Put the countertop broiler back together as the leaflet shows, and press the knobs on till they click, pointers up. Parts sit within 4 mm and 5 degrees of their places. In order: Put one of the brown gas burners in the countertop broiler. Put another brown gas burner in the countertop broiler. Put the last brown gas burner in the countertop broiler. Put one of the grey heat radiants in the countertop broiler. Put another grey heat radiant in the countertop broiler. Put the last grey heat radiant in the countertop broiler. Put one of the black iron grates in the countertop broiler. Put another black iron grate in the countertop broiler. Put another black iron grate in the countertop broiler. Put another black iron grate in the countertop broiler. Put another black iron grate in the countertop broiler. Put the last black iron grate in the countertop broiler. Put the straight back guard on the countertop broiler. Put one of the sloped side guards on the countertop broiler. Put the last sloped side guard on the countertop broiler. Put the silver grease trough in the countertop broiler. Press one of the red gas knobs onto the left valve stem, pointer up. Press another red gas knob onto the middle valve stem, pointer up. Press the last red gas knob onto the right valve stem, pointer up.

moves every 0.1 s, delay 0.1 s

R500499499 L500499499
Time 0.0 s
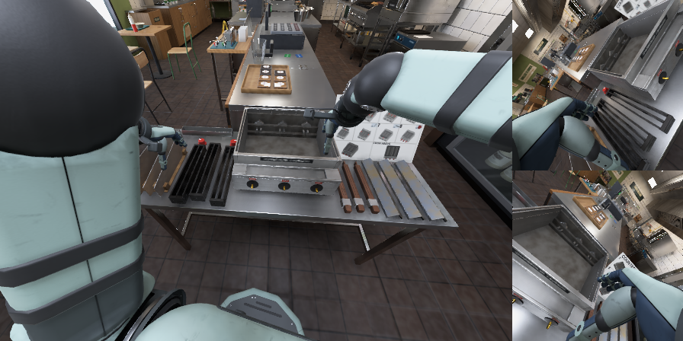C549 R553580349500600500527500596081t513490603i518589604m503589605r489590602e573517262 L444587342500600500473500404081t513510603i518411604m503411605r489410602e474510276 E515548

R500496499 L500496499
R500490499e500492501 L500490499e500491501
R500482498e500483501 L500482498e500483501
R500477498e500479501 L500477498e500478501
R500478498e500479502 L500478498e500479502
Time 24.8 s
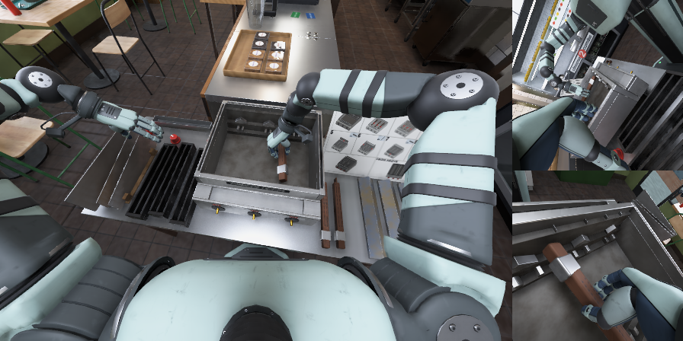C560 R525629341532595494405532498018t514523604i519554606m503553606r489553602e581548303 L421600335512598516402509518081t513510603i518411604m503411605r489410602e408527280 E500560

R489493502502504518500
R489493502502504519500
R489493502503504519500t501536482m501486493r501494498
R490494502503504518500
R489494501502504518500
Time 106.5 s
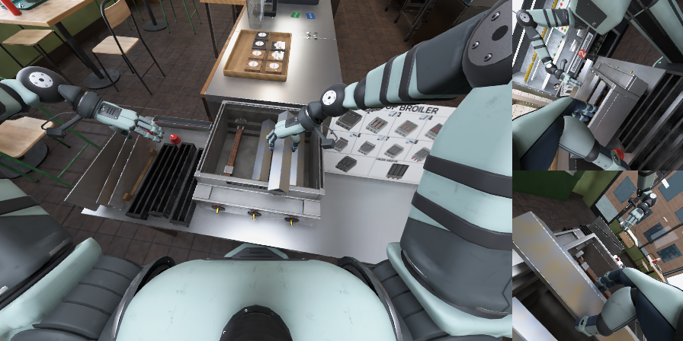C560 R521611335500600499401500516051t512505605i519569606m504569605r492537547e555516285 L421600336512598516402509518081t513510603i518411604m503411605r489410602e409527280 E500560

R455497523
R456497523
R456497524
R456498524
R460502521
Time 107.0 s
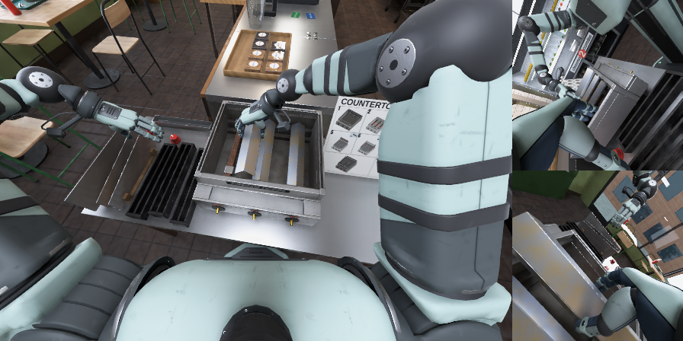C560 R494611349500600499401500516051t510505605i519569606m504569605r492537547e542528295 L421600335512598516402509518081t513510603i518411604m503411605r489410602e409527280 E500560

R465508518t504541490
R476514512
R487517506
R496511501
R500503499
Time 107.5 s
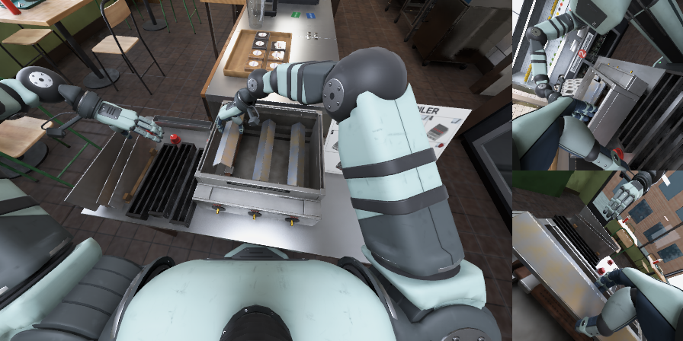C560 R481617356500600499401500516051t510505605i519569606m504569605r492537547e537538300 L421600335512598516402509518081t513510603i518411604m503411605r489410602e409527280 E500560

hold
Rt505541489
hold
R501498499
R501499499
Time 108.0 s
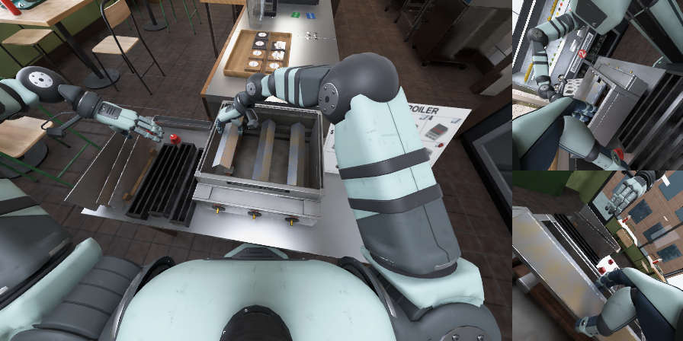C560 R480619357499600499401500516051t511505605i519569606m504569605r492537547e537539301 L421600335512598516402509518081t513510603i518411604m503411605r489410602e409527280 E500560

R501507498501501501500
R501515497502501501500
R501522496502501501500e502511506
R501523498
R502523498
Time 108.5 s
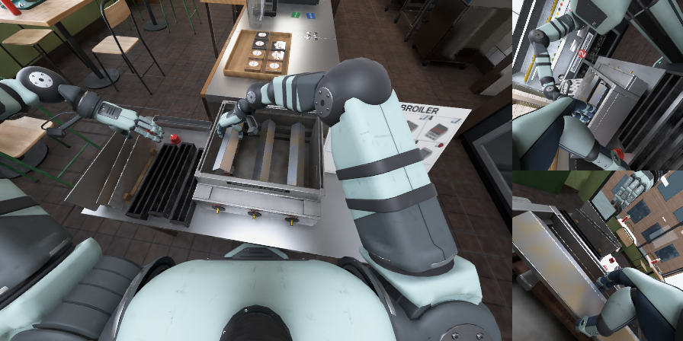C560 R480627356498600501402498518051t512505605i519569606m504569605r492537547e537543303 L421600335512598516402509518081t513510603i518411604m503411605r489410602e409527280 E500560

R501519499
R501515498
R501511498
R501509498
R501507499
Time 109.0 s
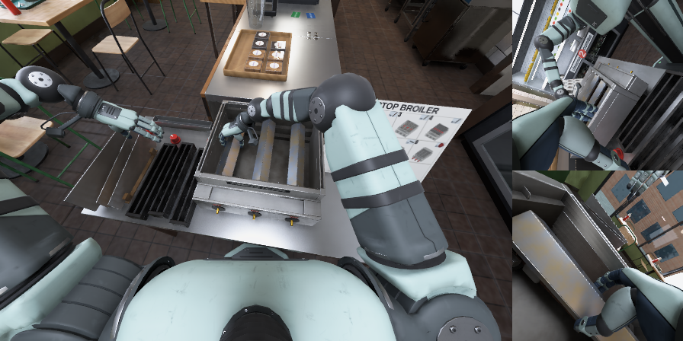C560 R480636356498600501402498518051t512505605i519569606m504569605r492537547e536548305 L421600335512598516402509518081t513510603i518411604m503411605r489410602e409527280 E500560

R501503499e503507504
R501500499500501500500
hold
hold
Rt504532495i499483498m500484496
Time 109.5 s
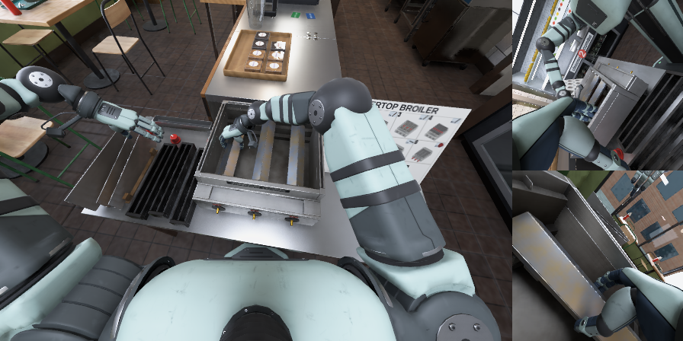C560 R480639356498600501402498518051t511505604i519569606m505569605r492537547e537550306 L421600336512598516402509518081t513510603i518411604m503411605r489410602e409527280 E500560

Rt501511500i500494500m500494499
Rt500499500i500501500m499500500
Rm500501500
Ri500501500
Rt501500500m500501500
Rt500498500i500503500m500503500
Rt501495500i500507500m500506500r500499502
Rt501494500i500510500m500509500r500498505
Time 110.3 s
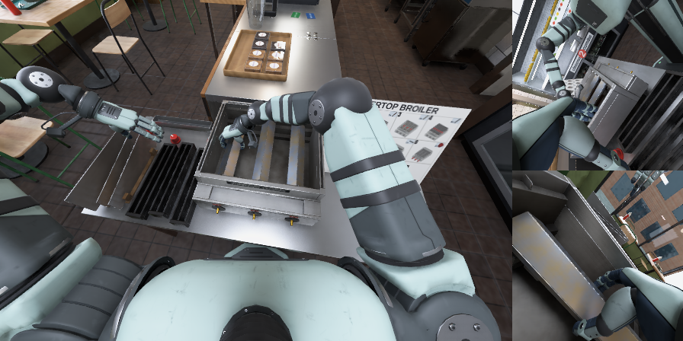C560 R480639356498600501402498518059t511501604i520573606m505573605r492537547e537550306 L421600335512598516402509518081t513510603i518411604m503411605r489410602e409527280 E500560

Rt501497500i500506500m501506500r500498505
Rt501500500r500499505
Rt500502500r500499504
R502499499
R503499498t500501500
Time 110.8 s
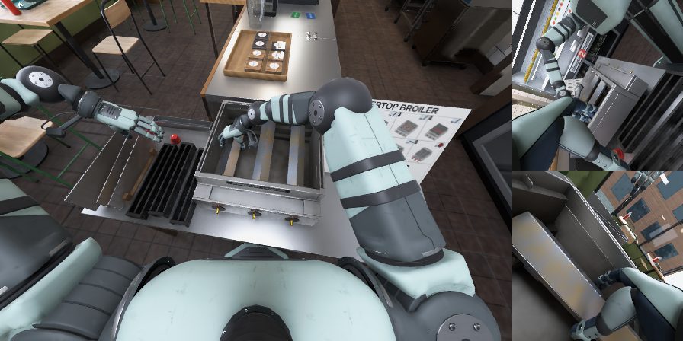C560 R480639356498600501402498518069t513498604i520580606m505580605r492534554e537550306 L421600335512598516402509518081t513510603i518411604m503411605r489410602e409527280 E500560

Rr500500501
hold
hold
Re505504503
Re512504505
R501500499e518506506
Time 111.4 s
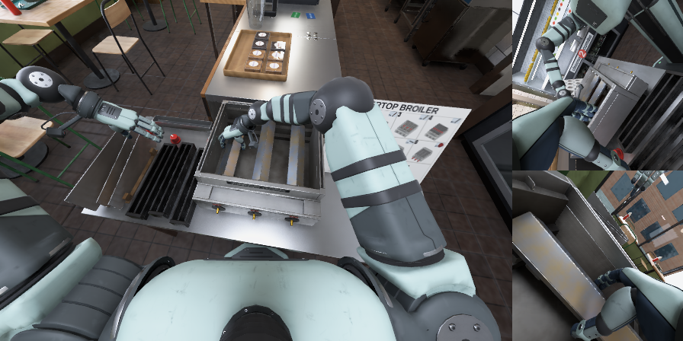C560 R480639356498600501402498518069t513499604i520580606m506580605r492534555e538549306 L421600335512598516402509518081t513510603i518411604m503411605r489410602e409527280 E500560

R501499499e519508507
Re520510507
Re517510506
R500499498e516513506
R500499499501499500500e514514505
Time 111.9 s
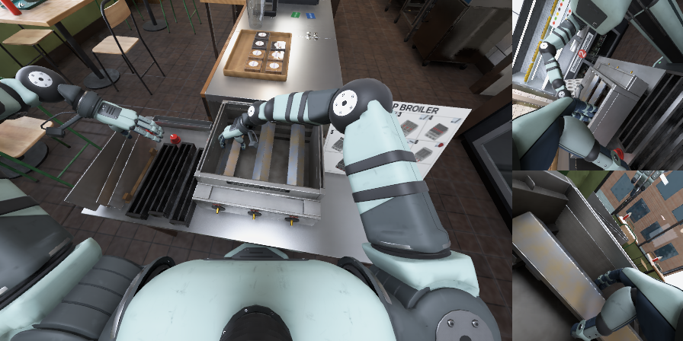C560 R480639356498600501402498519069t513499604i520580606m506580605r492534555e548552309 L421600335512598516402509518081t513510603i518411604m503411605r489410602e409527280 E500560

R501495499e511511504
R501485499e505498500
R501473498
R501458499
R499450496
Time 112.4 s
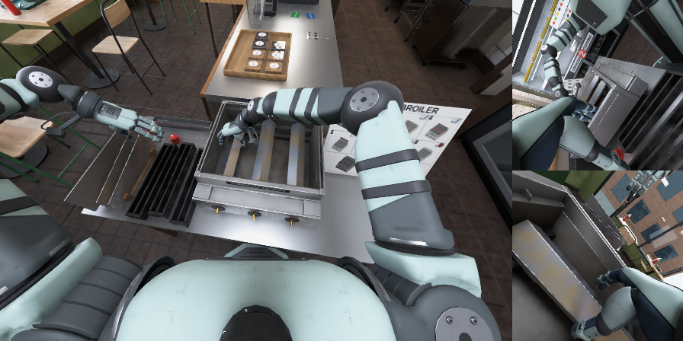C560 R480633356498600502402498518069t513499604i520580606m506580605r492534555e553552309 L421600335512598516402509518081t513510603i518411604m503411605r489410602e409527280 E500560

R496448489500499500500
R492456478500497500500
R485472464501494500500
R481488452502493499500
R478498447502492499500
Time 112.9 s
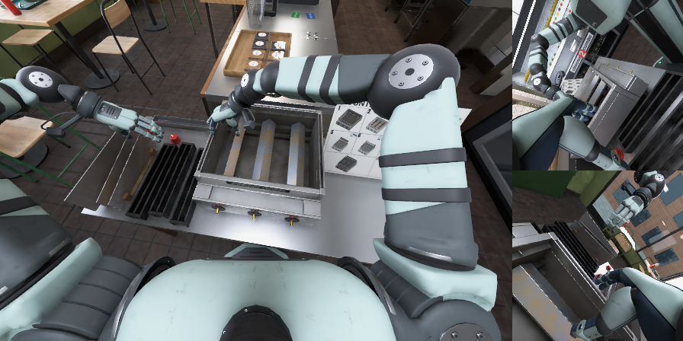C560 R476611348498600503401498513069t513499604i520580606m506580605r492534555e555537303 L421600335512598516402509518081t513510603i518411604m503411605r489410602e409527280 E500560

R478500447501492500500e492491494 L503501496500499501500
R477501447501492500500e489493495 L509504489501496502500
R478501447502492499500e485492493 L517508481501493502500
R479500447502492499500 L523512472502489503500
R479500447502492500500 L526515465502485504500
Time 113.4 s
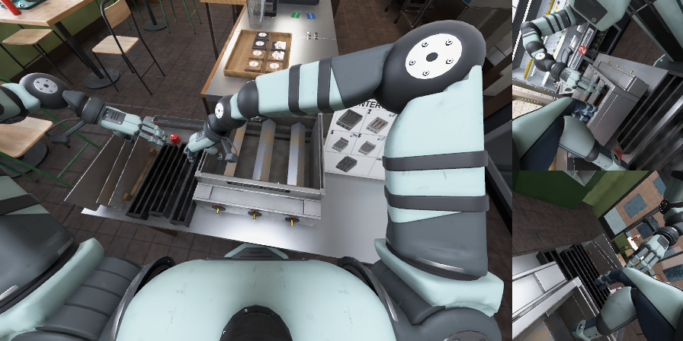C560 R464611321499600506400499499069t513499604i520580606m506580605r492534555e550530298 L424602332509598517401507512081t513510603i518411604m503411605r489410602e416522280 E500560

R478500447501492500500e479496493 L527516463502484504500
R480501451501492500500e479499494 L525515466501486504500
R483501462501494500500e482500495 L520513474501489503500
R489501474501496500500 L514509482500492502500
R495500486 L507504491
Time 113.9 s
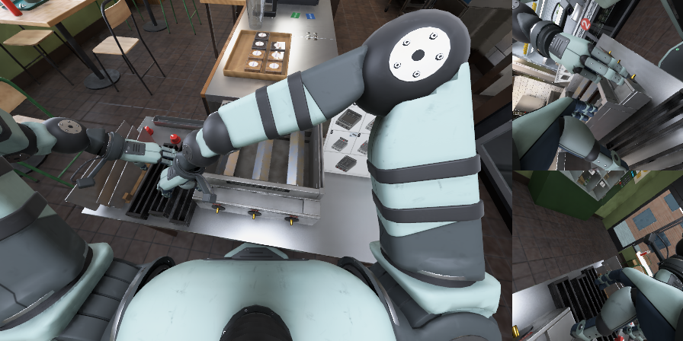C560 R453611296499600508401500486069t513499604i520580606m506580605r492534555e539528295 L436610316498598521401501487081t513510603i518411604m503411605r489410602e435511277 E500560

R499499495500499500500 L503500497
hold
hold
hold
hold
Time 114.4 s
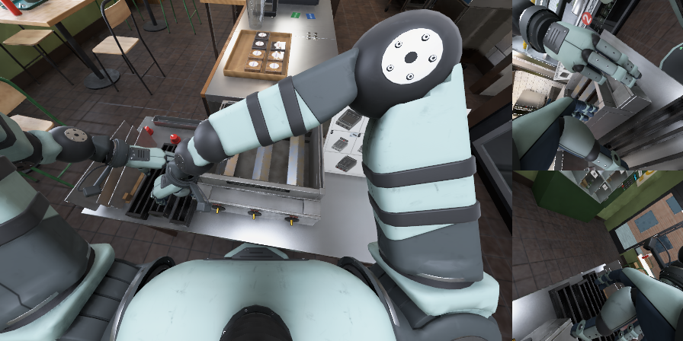C560 R451611293499600509401500484069t513499604i520580606m506580605r492534555e538527294 L437612313496598520401500484081t513510603i518411604m503411605r489410602e437510276 E500560

L502499499
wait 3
Lm500502500
Li498500500m500517498r500511501
Li496500500m500540486r500539494
Li496500500m501546466r501551474
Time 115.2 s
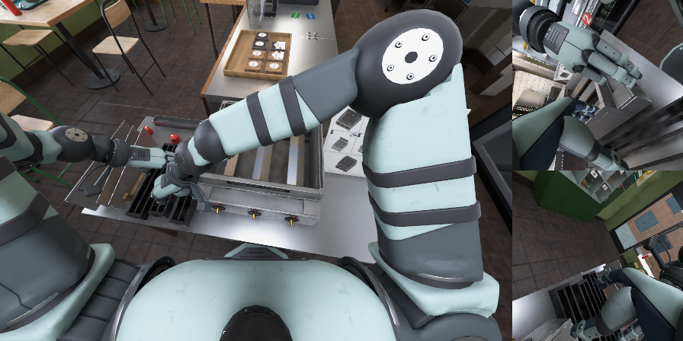C560 R451611293499600508401500484069t513499604i520580606m506580605r492534555e538527294 L438612313497598520401500484081t513510603i517411604m503416605r489413603e437510276 E500560

Lm502532462r502539459
Lm501512473r502517462
hold
hold
Lr500500497
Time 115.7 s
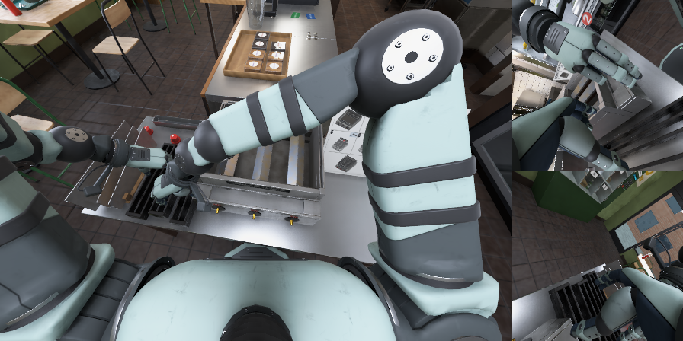C560 R451611293499600508401500484069t513499604i520580606m506580605r492534555e538527294 L438612313497598520401500484060t513511603i513412604m505463563r492466558e437510276 E500560

Rm500498500
Rt500497500i498503499m499483496
Rt500494500i495506499m499467483
Rt500492499i494508498m499464467
Rm500476467
hold
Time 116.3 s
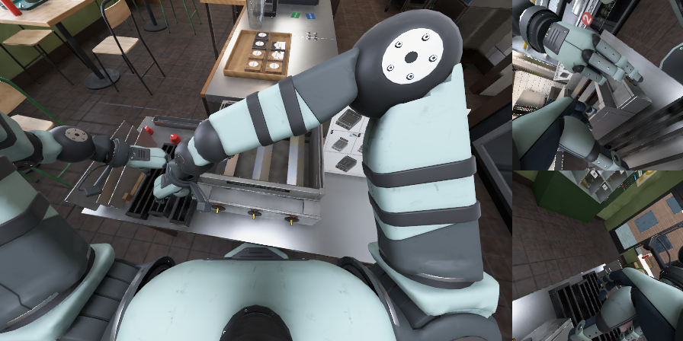C560 R451611293499600508401500484061t512492604i515586605m504547587r492534555e538527294 L438612313497598520401500484060t513511603i513412604m505463563r492466555e437510276 E500560

Ri499501500
Rm501499494
hold
Rm500500497
B500503498
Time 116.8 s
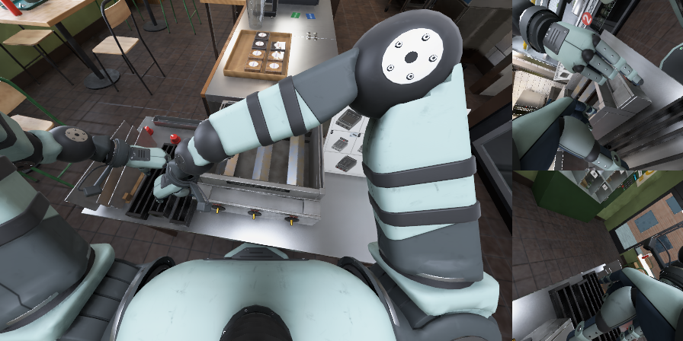C560 R451611293499600508401500484060t512490603i513589604m505537564r492534555e538527294 L438612313497598520401500484060t513511603i513412604m505463563r492466555e437510276 E500560

B501511492
B501522485
B502533478
B503542472
B504549466
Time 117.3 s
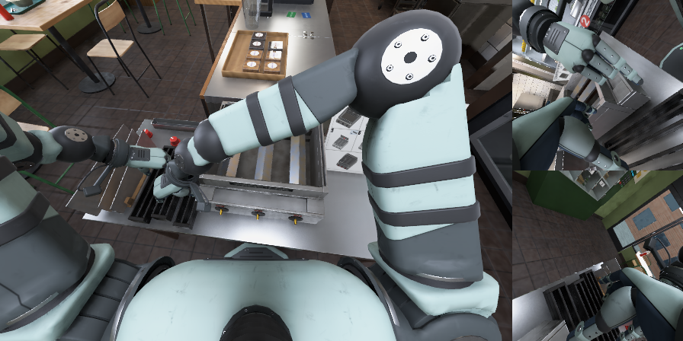C560 R451611293498600509401500484060t512490603i513589604m505537563r492534555e536527294 L437611313496598520401499484060t513511603i513412604m505463563r492466555e435510277 E500560

B504554463
B504558460
B504559459
B505560459
B505557461
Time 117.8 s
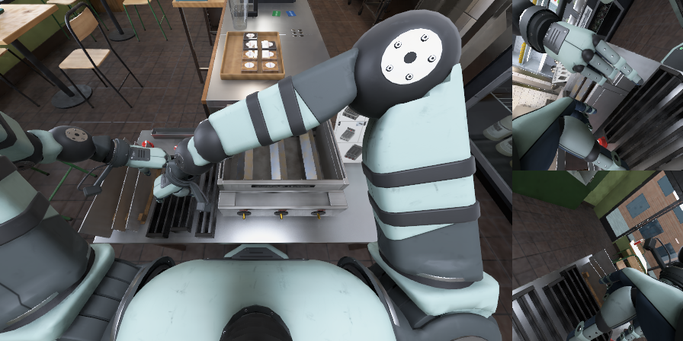C560 R451611293499600508401500484060t512490603i513589604m505537563r492534555e537527294 L437612313497598520401500484060t513511603i513412604m505463563r492466555e437510277 E500560

B504553464
B503547468
B503539473
L503498498 B502530479
B501520486
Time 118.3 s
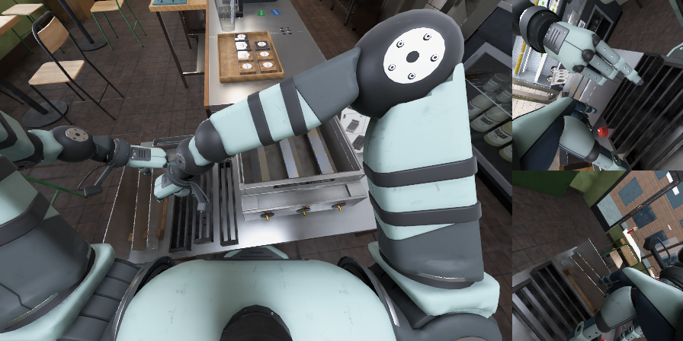C560 R452612293499600508401500484060t512490603i513589604m505537563r492534555e539527294 L438612313497598520401500484060t513511603i513412604m505463563r492466555e438510276 E500560

B501509493
hold
hold
hold
hold
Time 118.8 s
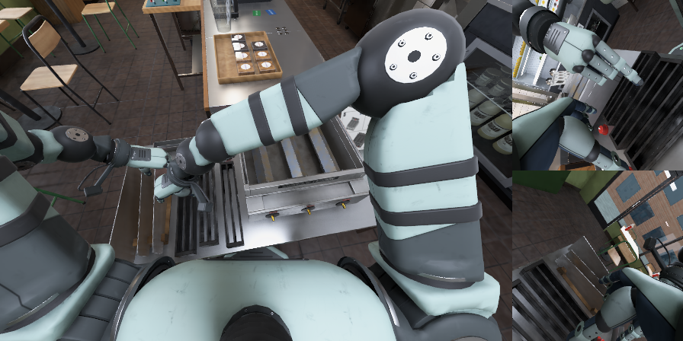C560 R452611293498600508401500484060t512490603i513589604m505537563r492534555e538527294 L438611313496598520401500484060t513511603i513412604m505463563r492466555e437510276 E500560

hold
hold
hold
hold
Re501505504
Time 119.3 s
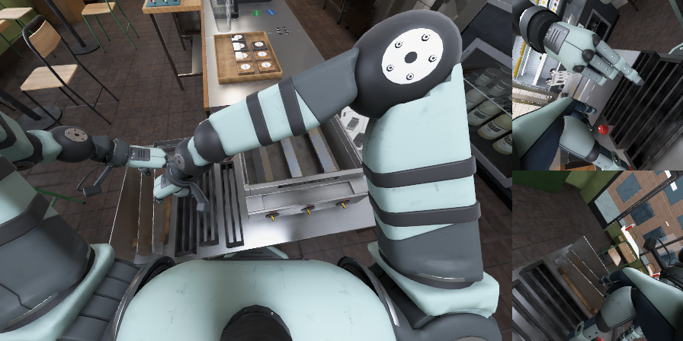C560 R451611293499600508401500484060t512490603i513589604m505537563r492534555e538527294 L438612313497598520401500484060t513511603i513412604m505463563r492466555e437510276 E500560

Re505515513
R500500499e508525521
Re507530522
Re506533521
R501499499e504535519
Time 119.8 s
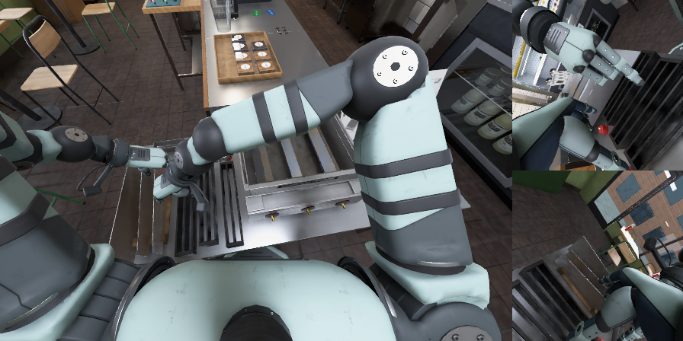C560 R451612293499600508401500484060t512490603i513589604m505537563r492534555e540536301 L438611313497598520401500484060t513511603i513412604m505463563r492466555e437510276 E500560

Re501535516
Re498536513
Ri500499500e497537511 L500500499t500499500i499501500
R498505494t500504501i499496501 L501508498t500496501i499505501
R493511489t500507501i499493501e489515501 L501518497t500493501i500507501
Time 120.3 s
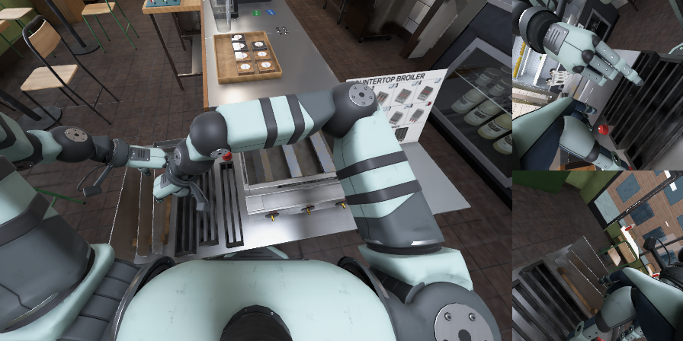C560 R451611293499600508401500484060t512490603i513588604m505537563r492534555e541555309 L438611313497598520401500484059t513510603i513413605m505463563r492466555e437510276 E500560

R488520482t500510501i500491501e482514498 L501531496t500491501i500508500
R484526477t500510500i500490500e479516497 L501540496t500489500i500506499
R485533478t500511500i500490500e478520496 L501545496501501500500t500489500i500505498
R487538481t500511500i500490500 L501546497t500489500i500505499
R492541487t500511500i500490500 L501540498t500489500i500507500
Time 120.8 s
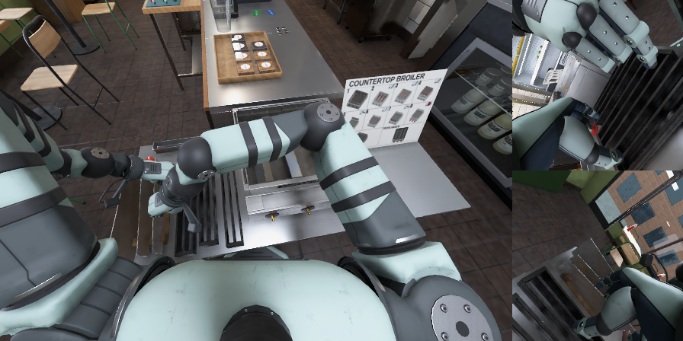C560 R444625283499600508401501484037t513505605i512573605m505537563r492534555e530566308 L438631312497598521401500484037t513495604i513427605m505463563r492466555e428524291 E500560

R497542492500500501500t500511500i500489500 L501530498t500490500i500509500
R500537496t500509500i500489500 L501518498t500490500i500511500
R501528498t500508500i500489500e499520499 L501508499t500491500i500511500
R501516499t500509500i500494500e501516500 L502502499t500491500i500511500
R501508499t500504500i500495500e501509500 Lt500494500i500505500
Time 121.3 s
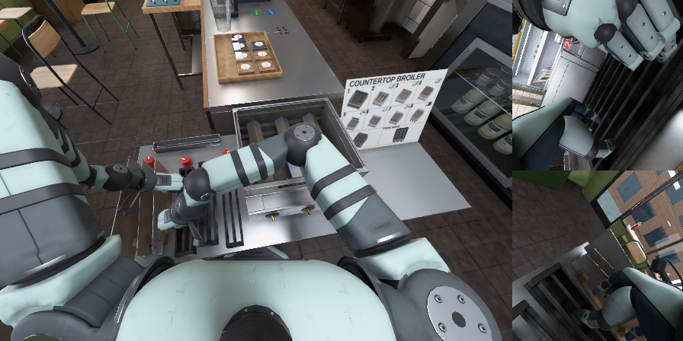C560 R442643280499600508401500484016t513519605i513558605m505537563r492534555e528575307 L438643312497598521401500484017t513481605i513440606m505463562r492466555e425532296 E500560

Rt500504500i500496500 Li500505500
Rt500502499i500497499 Li500502500
Rt501514496i502486496m500500498r500500499 Lt500493498i501510498m500500499
Rt500502500i500499500m500500499r500501500 Lt500499500i500501500m501500500
R501500499t501506498i501495498r500500499 L500500499t500499500
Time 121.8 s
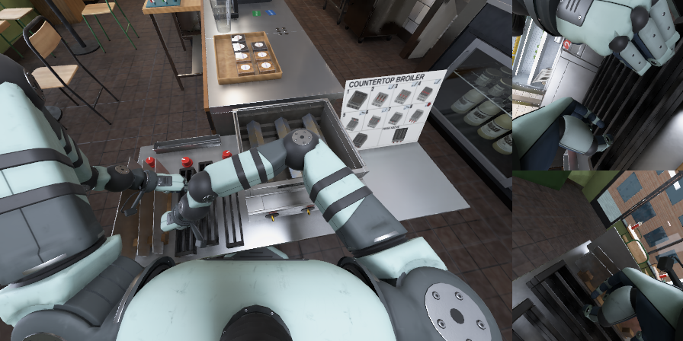C560 R442646280498600508401500484000t513531603i514546603m505537562r492534555e528578307 L438643312497598521401500484002t513472604i514451605m505463562r492466555e424533296 E500560

R500506499t499496502i499506502m500500501r500500501 L500506500
R498513498500500499500 L500515501
R498516498 L501519502499500500500
R499515498 L501519501
R500513499 L501515500
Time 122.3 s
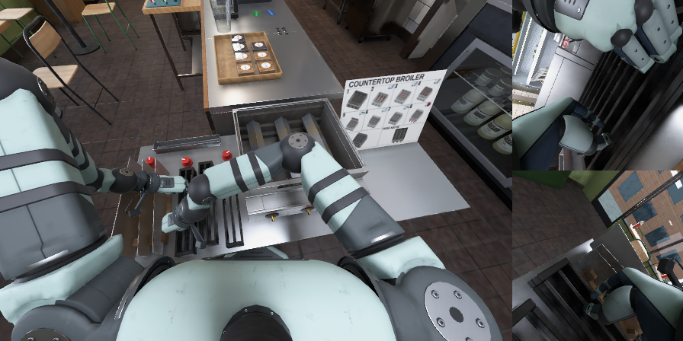C560 R441651280500600508401501484004t512527605i513551605m505537562r492534556e527581306 L438650312497598520401500485005t513473604i513448606m506463562r492466555e422540299 E500560

R501511499 L501512499
R501506498 L501507499
hold
R501502499i499503501
Ri499504501
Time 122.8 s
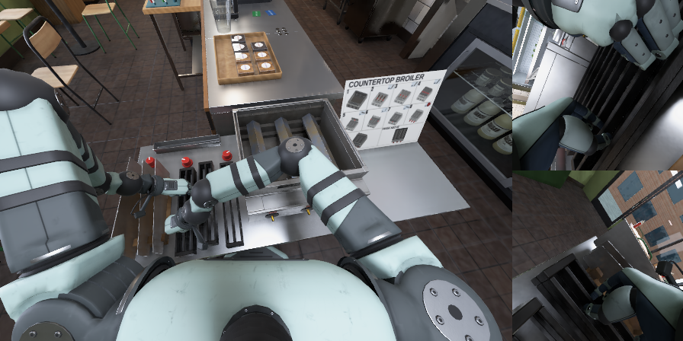C560 R441655280499600508401500484003t512527605i513549605m505537562r492534556e526583306 L438654313498598520401501485003t513473604i513451605m506463562r492466555e421543301 E500560

Rt501503500i500502501 Li500499500m499500500
Rt500507499i500497500 Lt499496500i500503500
Ri500496500 L501501499500500500500
Rt500501499i500495500 Lt500496500i500503501
Lt501497499i501503499
Rt502514495i502489495m500500499r500500499 Lt502482493i503517492m500500498r500500499
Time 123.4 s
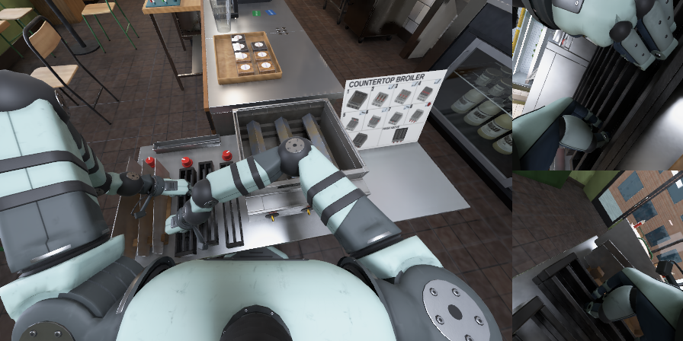C560 R441655280499600508401501484000t512529605i513546606m505537562r492534556e526583306 L438654312498598520401501485000t512470605i513453606m505463562r492466555e421543300 E500560

Rt504529487i505476486m500500497r500500497 Lt504469484i506529482m500500497r500500497
R501498499t506540476i508467475 L501498499t505465478i506533476
R501491499t506538477m500500497r500500498 L501491498m500500497r500500498
R501481499m500500497r500500498 L502480499t506465479i507533476r500500498
R502468503r500500498e503483503 L503467503m501500497r500500498
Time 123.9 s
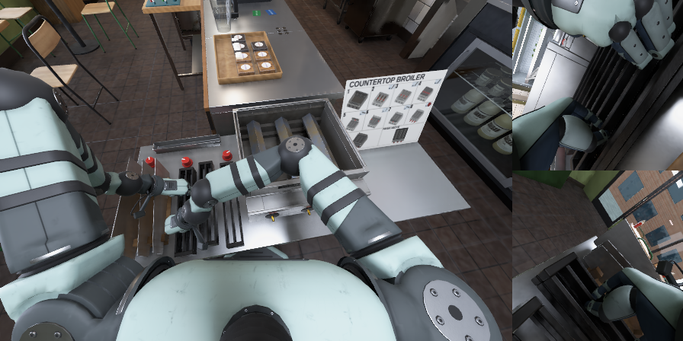C560 R442653279500600508401501484000t513532604i514544605m505537559r492534553e527582305 L438653312498598520401501484000t513468604i514455605m505463558r492466552e421543300 E500560

R504459507500500499500m500500497r500500498e504476504 L505455507501500499500r500500498
R505452510501500498500 L506449511501500498500
R505448512501500498500m500500498r500500498 L506447513501500498500t506465478m500500498r500500498
R508448514500500498500m500500498r500500498e508469501 L507448515500500498500
R512452517500500498500e513474502 L511450517500500498500
